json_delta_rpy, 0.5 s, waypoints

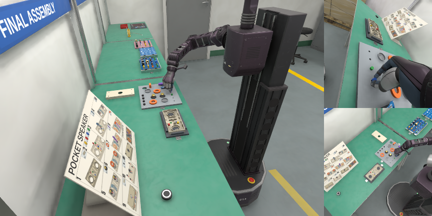R 403 -156 19, 0 0 -100, 58 82 0, 2, tips 13 28 104, 14 48 105, 6 37 60, -9 34 54, -18 33 49. Base. Camera 590 924 624, -10 -82 -56, -99 15 -5

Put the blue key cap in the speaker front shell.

{"arm": {"position": {"x": 6.7, "y": 74.2, "z": 44.8}, "rotation": {"roll": 0.1, "pitch": 0.0, "yaw": -6.8}, "grip": 0.01, "thumb": {"thumb_x": 0.3, "thumb_y": 4.4, "thumb_z": -1.3}, "index": {"index_x": 0.5, "index_y": -2.9, "index_z": -0.9}, "middle": {"middle_x": 0.0, "middle_y": -0.1, "middle_z": -1.2}, "ring": {"ring_x": 0.0, "ring_y": 0.0, "ring_z": -1.1}, "little": {"little_x": 0.1, "little_y": 0.0, "little_z": -1.1}}}
